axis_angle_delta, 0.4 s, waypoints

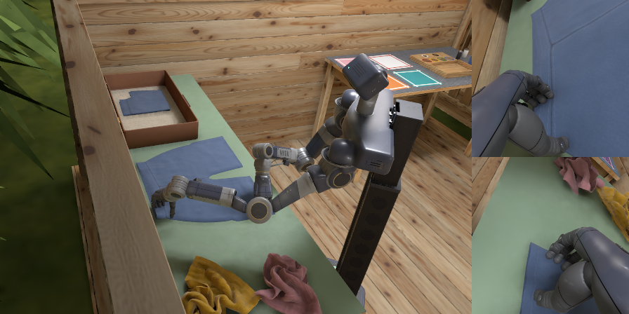R 321 122 16, 0 0 -100, -40 92 0, 49, tips 15 14 124, 21 78 126, 4 79 125, -12 73 122, -28 75 109. L 688 300 16, 1 0 -100, -82 57 -1, 62, tips 15 -8 124, 21 -85 126, 4 -85 125, -12 -86 122, -27 -85 110. Base. Camera 138 1410 1165, 20 -79 -58, -95 -30 9

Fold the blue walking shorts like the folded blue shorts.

right position: 0.0 -0.1 -0.4; rotation: -0.73 0.67 -0.11 0.3; gripper: 0.0; thumb: 0.5 5.0 -1.9; index: -0.1 -3.0 -0.8; middle: 0.0 -1.8 -0.4; ring: 0.0 -0.4 0.0; little: 0.0 -0.5 0.0
left position: -0.1 0.0 -0.4; rotation: 0.36 0.93 0.10 0.6; gripper: 4.9; thumb: 0.0 -0.7 0.0; index: 0.0 0.6 0.0; middle: 0.0 0.7 0.0; ring: 0.0 0.9 0.0; little: -0.1 0.0 -0.1
base: 0.0 0.0 0.0
